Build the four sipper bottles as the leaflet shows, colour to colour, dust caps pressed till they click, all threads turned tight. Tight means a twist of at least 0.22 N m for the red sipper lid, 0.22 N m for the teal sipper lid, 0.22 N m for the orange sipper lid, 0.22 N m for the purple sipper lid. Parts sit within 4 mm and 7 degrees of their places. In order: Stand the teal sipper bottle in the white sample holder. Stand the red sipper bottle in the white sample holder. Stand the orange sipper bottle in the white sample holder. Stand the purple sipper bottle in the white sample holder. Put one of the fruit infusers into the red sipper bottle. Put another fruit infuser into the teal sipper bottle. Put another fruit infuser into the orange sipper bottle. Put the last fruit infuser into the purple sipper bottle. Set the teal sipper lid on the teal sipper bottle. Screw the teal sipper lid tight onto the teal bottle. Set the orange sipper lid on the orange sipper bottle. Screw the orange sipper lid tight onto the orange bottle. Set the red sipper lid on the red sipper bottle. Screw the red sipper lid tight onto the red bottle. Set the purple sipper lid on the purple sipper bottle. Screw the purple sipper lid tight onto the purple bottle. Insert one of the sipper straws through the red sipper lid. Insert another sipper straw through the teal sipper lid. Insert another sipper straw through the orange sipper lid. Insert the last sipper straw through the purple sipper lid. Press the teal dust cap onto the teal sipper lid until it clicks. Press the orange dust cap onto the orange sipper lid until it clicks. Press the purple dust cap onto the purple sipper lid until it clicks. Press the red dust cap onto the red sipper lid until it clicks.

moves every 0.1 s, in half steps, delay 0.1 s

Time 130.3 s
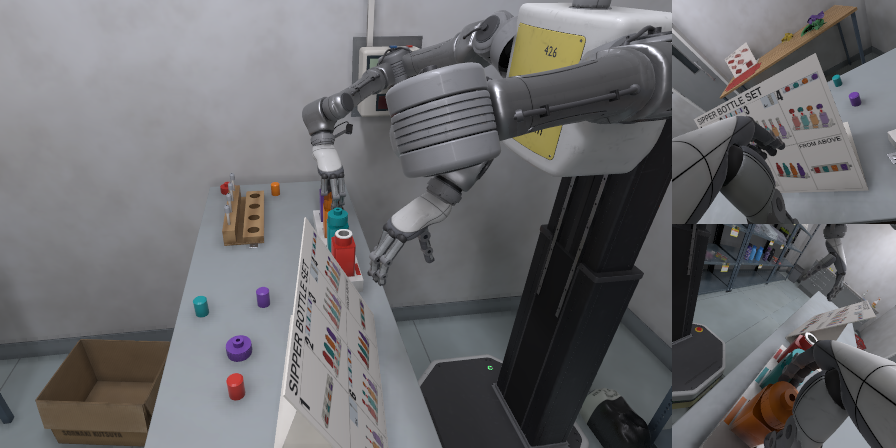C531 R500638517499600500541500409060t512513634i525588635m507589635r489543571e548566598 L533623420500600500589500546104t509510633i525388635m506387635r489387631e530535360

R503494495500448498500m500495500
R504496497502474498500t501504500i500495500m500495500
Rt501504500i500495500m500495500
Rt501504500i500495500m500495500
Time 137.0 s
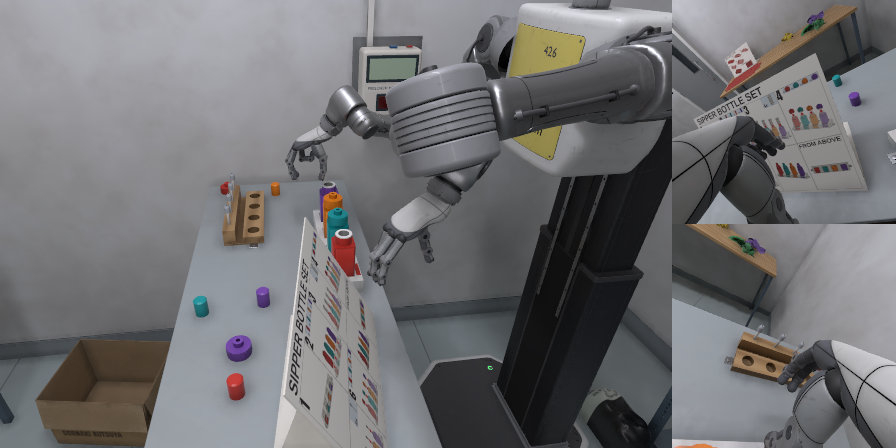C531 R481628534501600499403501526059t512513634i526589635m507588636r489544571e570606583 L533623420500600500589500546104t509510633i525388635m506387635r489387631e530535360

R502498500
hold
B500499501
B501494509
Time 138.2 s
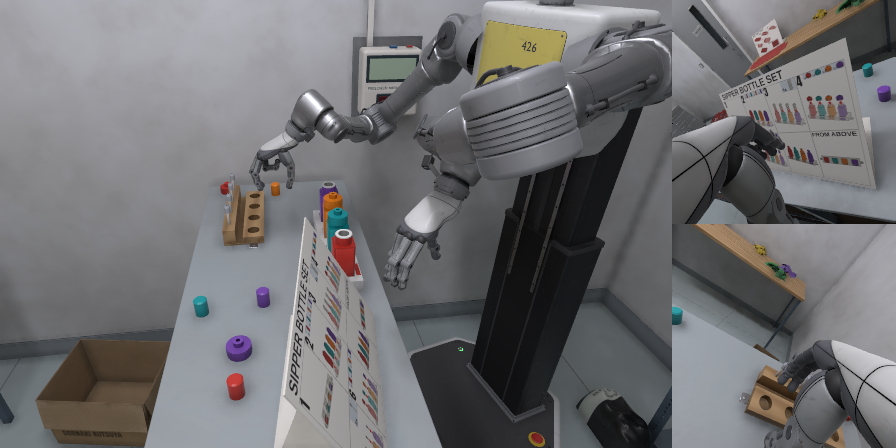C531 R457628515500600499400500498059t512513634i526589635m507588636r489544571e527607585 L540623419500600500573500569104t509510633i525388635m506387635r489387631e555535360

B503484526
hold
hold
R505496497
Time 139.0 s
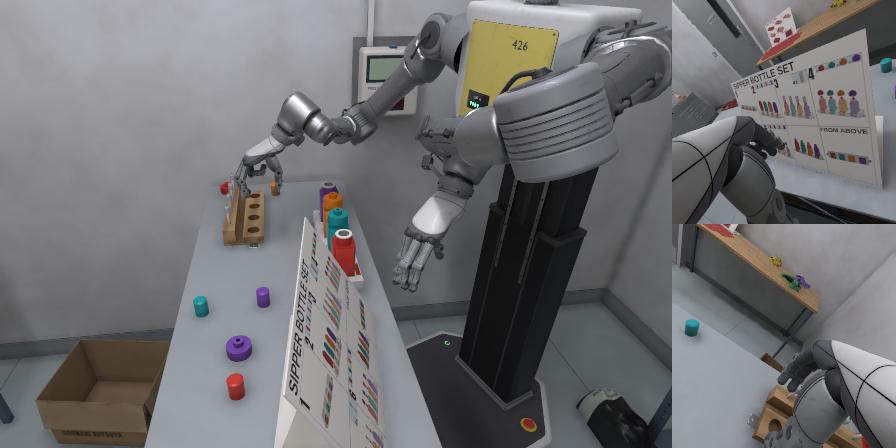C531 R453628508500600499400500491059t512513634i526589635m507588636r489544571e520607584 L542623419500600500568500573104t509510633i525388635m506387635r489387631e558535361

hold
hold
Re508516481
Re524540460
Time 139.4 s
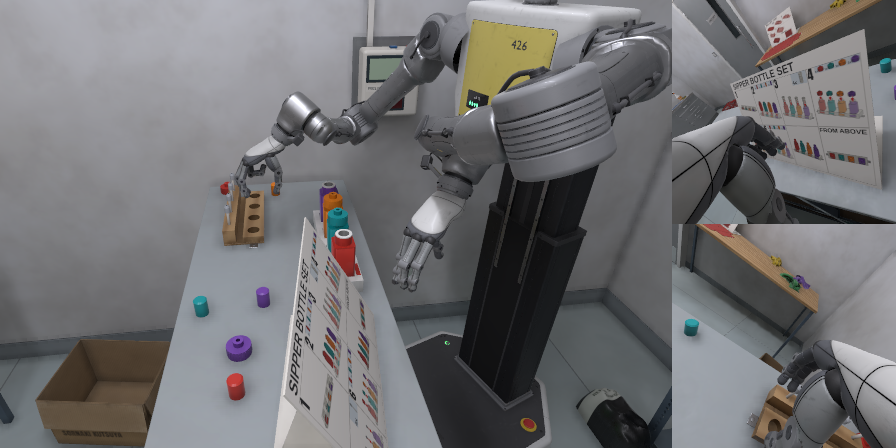C531 R453627508500600499400500491059t512513634i526589635m507588636r489544571e521608583 L542623419500600500568500573104t509510633i525388635m506387635r489387631e558535361

Re533550445
Re534548439
Re532544437
Re522530449
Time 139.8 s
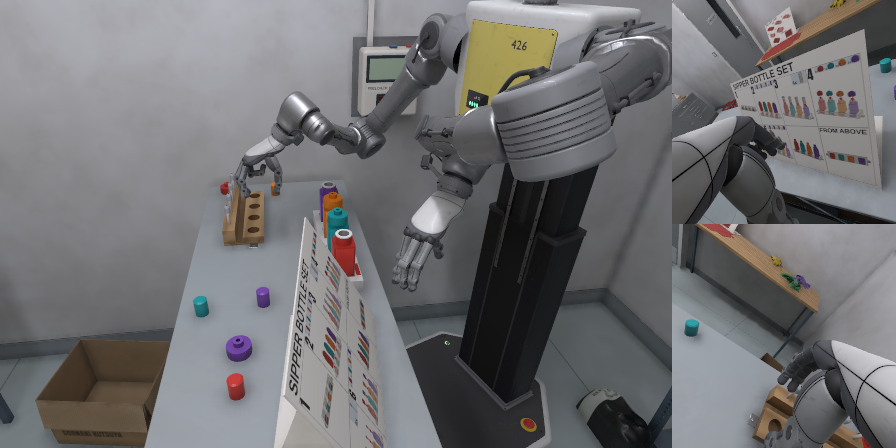C531 R453628508501600498400500491059t512513634i526589635m507588636r489544571e529618571 L542623419500600500568500573104t509510633i525388635m506387635r489387631e558535361

hold
hold
R499500506m500501500 L498498500
R489502528500504500500t499497500i500503500m500504500 L483498491
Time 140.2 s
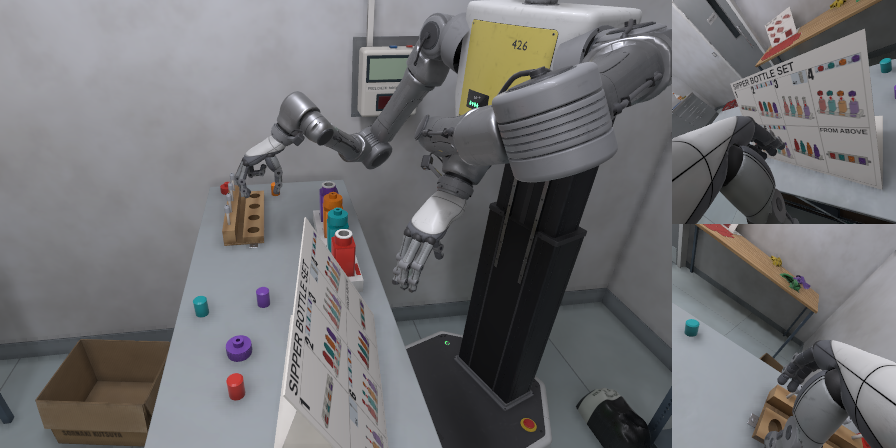C531 R453628508500600499400500491059t512513634i526589635m507588636r489544571e530620568 L541623418500600500568500573104t509510633i525388635m506387635r489387631e558534361

R473504556500508500500 L465498479
R458508586500516500500 L445498467
R448510606500522500500 L432496461
R444512614502524502500 L439496466
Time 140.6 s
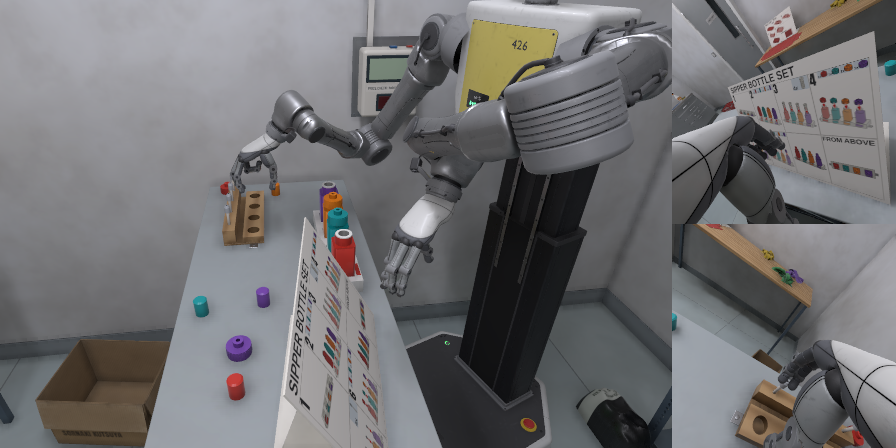C531 R445629523501600498400501500065t512510634i526591635m507592636r489544571e531618575 L532623413501600500568500573104t509510633i525388635m506387635r489387631e562529358

R446512614502528502500 L460496476
R446510614502530502500 L480496486
R444510614502532502500e483480523
R444510614502534500500
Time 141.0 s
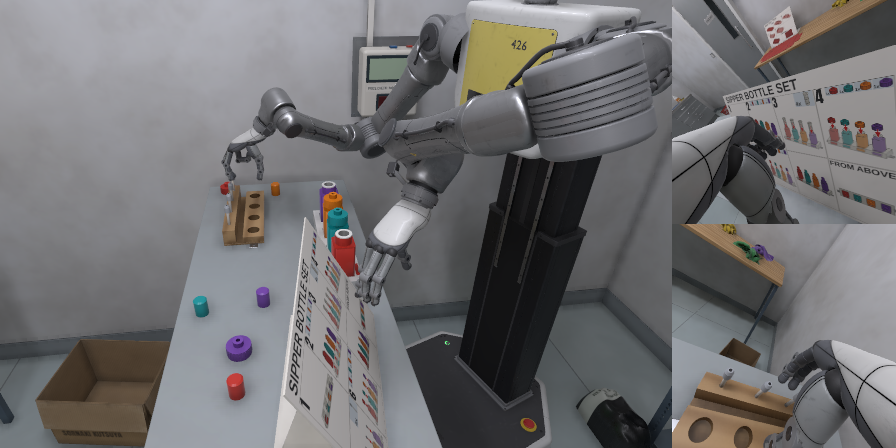C531 R433633548501600499402501521065t512510634i526591635m507592635r489544571e530614581 L524622409501600500568499573104t509510633i525388635m506387635r489387631e564527357

R444510616502534500500
R444512614502534502500
R444510614504534503500
R445510612504532503500
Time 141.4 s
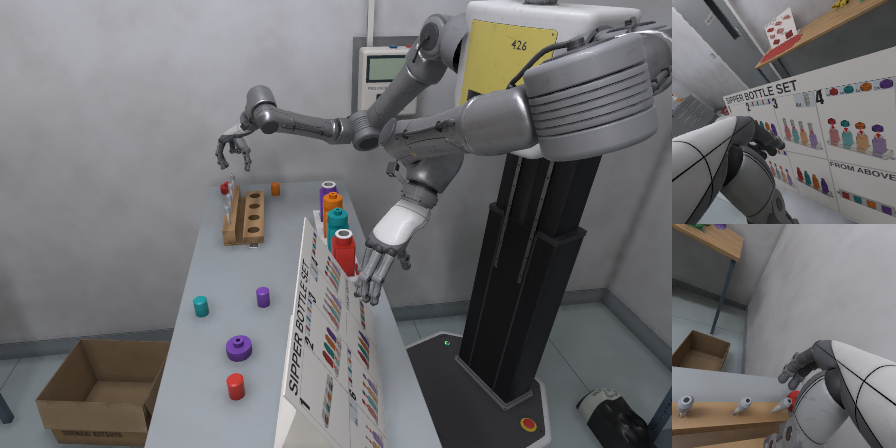C531 R420636573501600498411502545065t512510634i526591635m507592635r489544571e524609583 L524622409500600500568500573104t509510633i525388635m506387635r489387631e564528357

R445518610504528503500e457466504
R452544597504526503500e460472497
R463568579504524503500
R479574545502516502500
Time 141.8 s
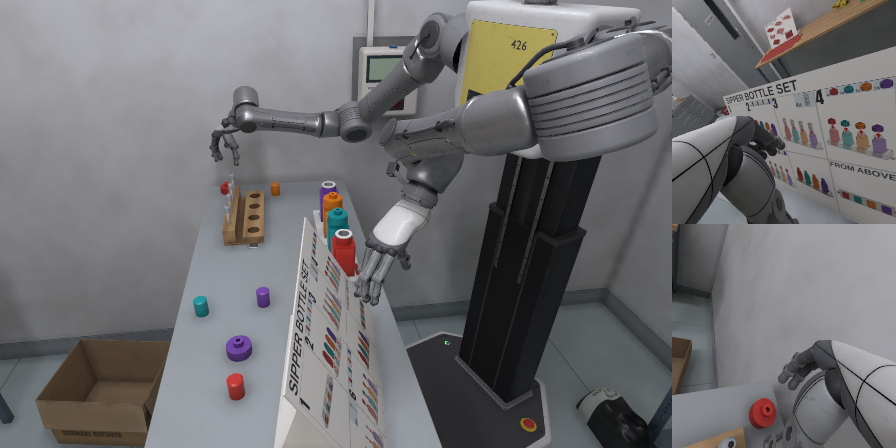C531 R408644596501600499422502563065t512510634i526591635m507592636r489544571e515603583 L524622409500600500568500573104t509510633i525388635m506387635r489387631e564528357

R493562517502510502500
R502534502
hold
R504498499
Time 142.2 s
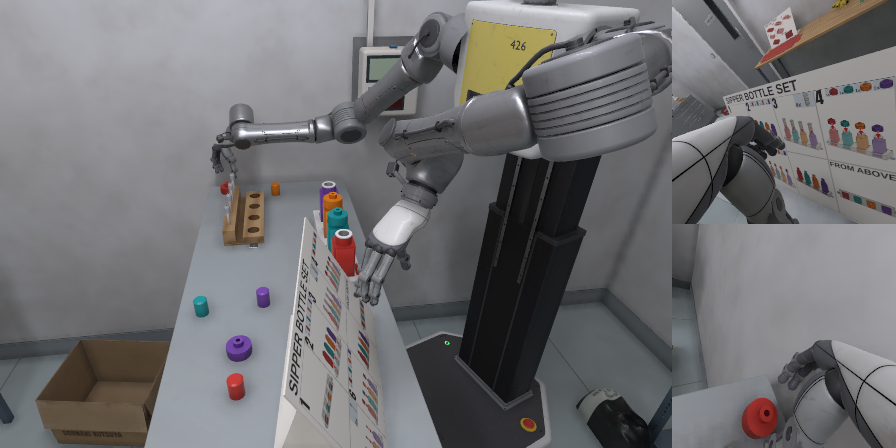C531 R406655600501600499426501568065t512510634i526591635m507592636r489544571e514604580 L524622409500600500568500573104t509510633i525388635m506387635r489387631e564528357

R502498498502500502500
hold
hold
hold
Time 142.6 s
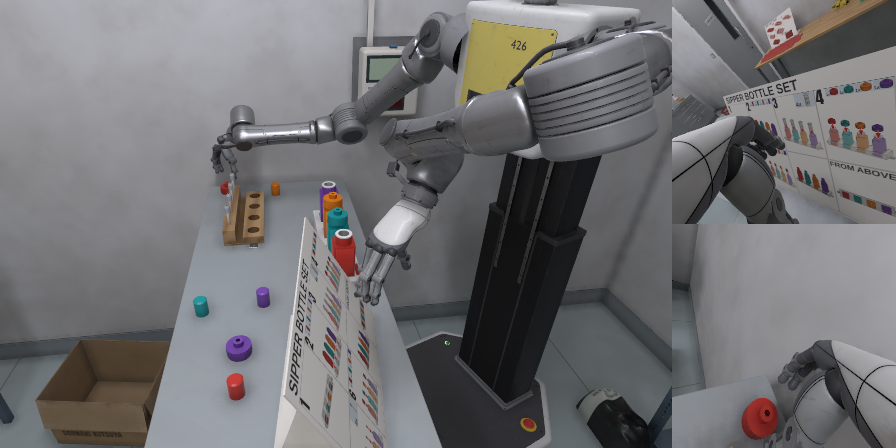C531 R406655600500600500426500568065t512510634i526591635m507592636r489544571e514604580 L524622409500600500568500573104t509510633i525388635m506387635r489387631e564528357

hold
hold
R502494498
hold
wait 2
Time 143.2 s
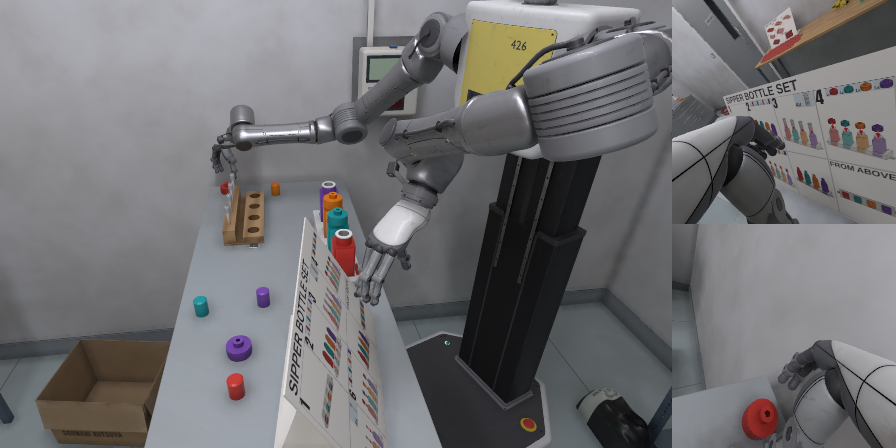C531 R406655600500600500426500568065t512510634i526591635m507592636r489544571e514604580 L524622409500600500568500573104t509510633i525388635m506387635r489387631e564528357

R504524499
R504552501
R504560501500502500500
R502552498t500503500i499498500m500498500
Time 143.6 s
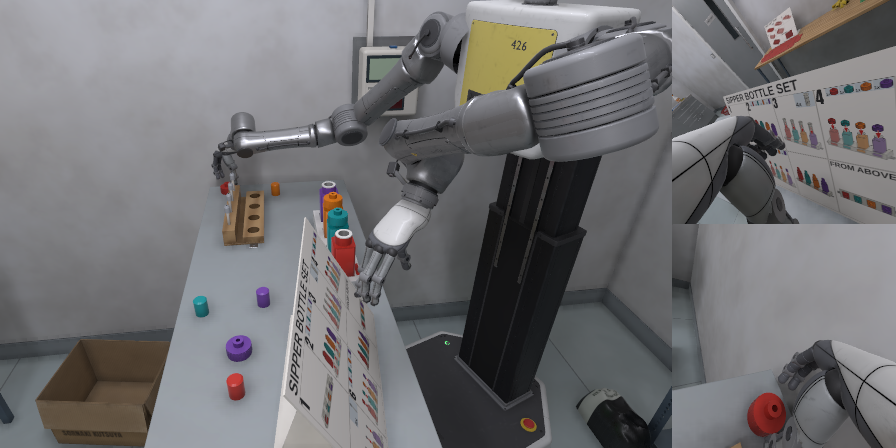C531 R406664600500600500427500568065t512510634i526591635m507592636r489544571e513605577 L524622409500600500568500573104t509510633i525388635m506387635r489387631e564528357

R502532498t501506500i499495500m500495500
R504510499i500495500
Rt501505500i500495500m500495500
Rt501504500i500495500m500495500
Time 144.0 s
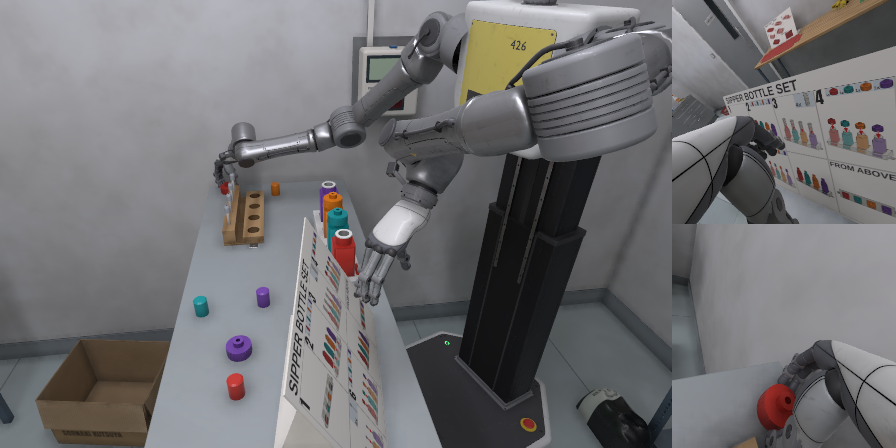C531 R406669600500600500427500568055t513516634i526586635m507587636r489544571e513606575 L524622409500600500568500573104t509510633i525388635m506387635r489387631e564528357

Rt501504500i500495500m500495500
Ri500495500m500495500
Rt501503500i500495500m500495500
Rt500499500i500499500m500495500
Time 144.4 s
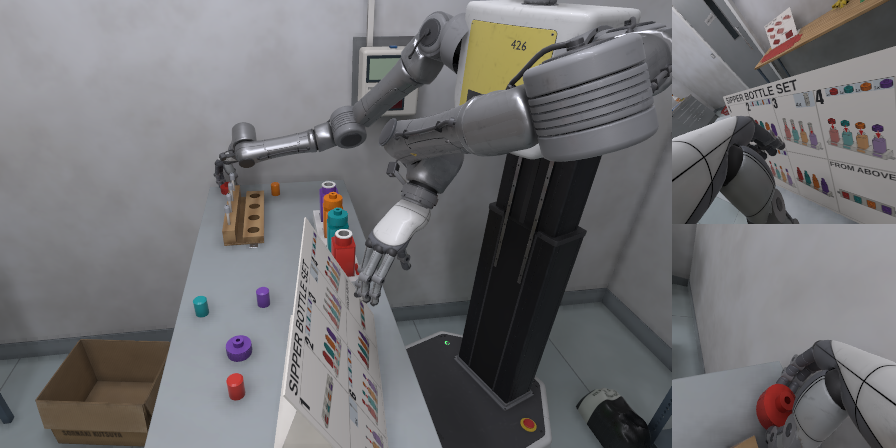C531 R406669600500600500427500568047t513518634i526581636m506581636r489544571e513606575 L524622409500600500568500573104t509510633i525388635m506387635r489387631e564528357

Ri500499500m500499500
R502492498t500507499i500497499m500498499r500500499
R502470498t501515498i499493499m500495498r500500497
R502448500t502519497i499491498m500493497
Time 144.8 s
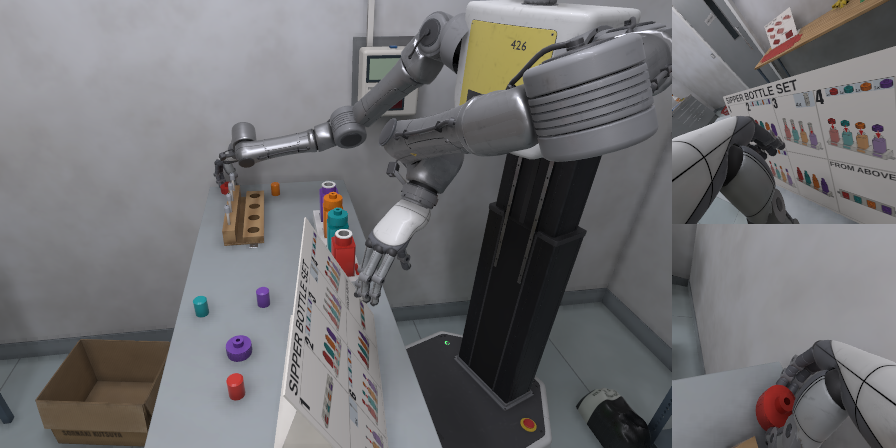C531 R406667600500600500427500568045t513519634i526580635m506580635r489544570e513606576 L524622409500600500568500573104t509510633i525388635m506387635r489387631e564528357

R502440500t501517498m500493498r500500497
R504446499t501517497i499490498m500492498r500500497
R504466499t501517497r500500497
Rt501517497r500500497
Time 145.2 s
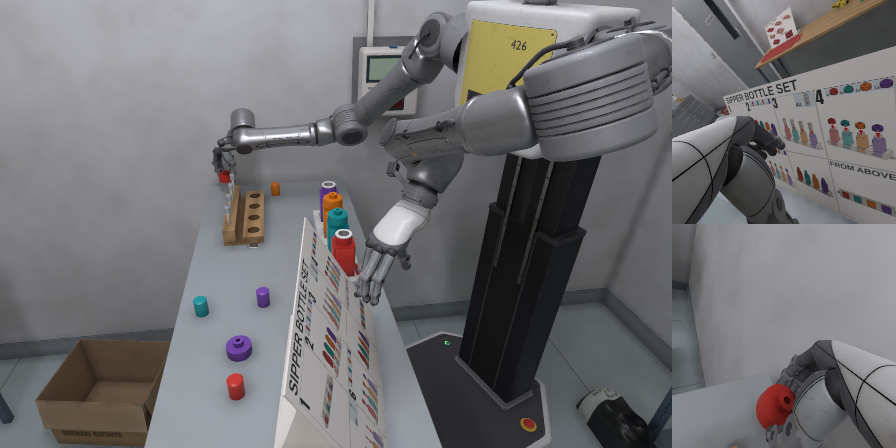C531 R406656600500600500427500568043t514520634i526580635m507579635r489544566e514605579 L524622409500600500568500573104t509510633i525388635m506387635r489387631e564528357

Rt501517497r500501497
Rt501517497r500501497
R502492498500498500500t501517497r500501497
R502468498500494500500t501517497
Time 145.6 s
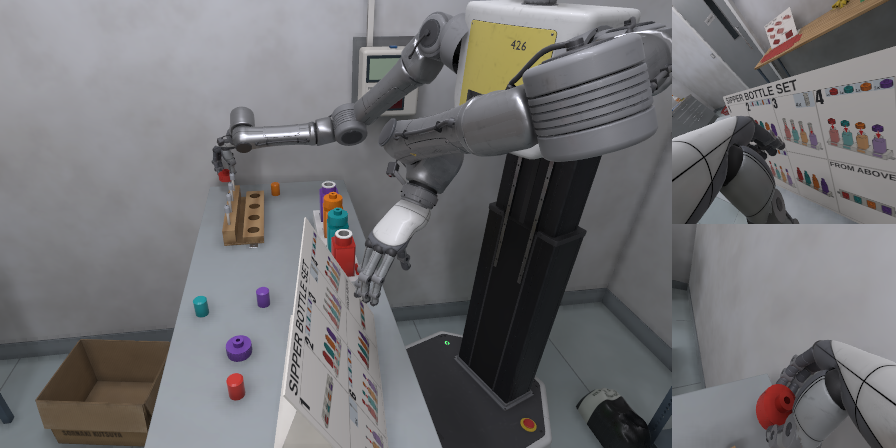C531 R406656600500600500427500568043t514520634i526580635m507579635r489545563e514605579 L524622409500600500568500573104t509510633i525388635m506387635r489387631e564528357

R504438499500488500500t501517497r500501498e502486525
R508410491500480500500t501517497e507480538
R514394478500474500500t501517497r500501499
R532410449498468500500t501517497r500501499
